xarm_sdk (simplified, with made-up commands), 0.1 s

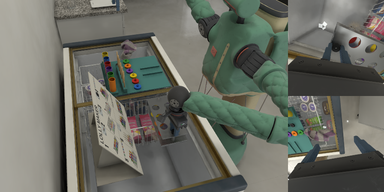R 632 -554 273, 0 0 -100, 0 -100 0, 110. L 614 408 62, 0 0 -100, 7 -100 0, 26. Base. Camera 967 1026 906, -24 -70 -67, -95 32 0
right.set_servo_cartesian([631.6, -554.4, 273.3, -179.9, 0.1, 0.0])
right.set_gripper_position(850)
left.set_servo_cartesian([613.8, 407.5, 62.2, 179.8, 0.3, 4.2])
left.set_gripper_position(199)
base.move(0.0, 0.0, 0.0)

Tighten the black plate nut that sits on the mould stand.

right.set_servo_cartesian([631.4, -554.6, 273.3, -180.0, 0.1, 0.0])
left.set_servo_cartesian([613.0, 407.7, 62.0, 179.8, 0.3, 3.8])
left.set_gripper_position(284)
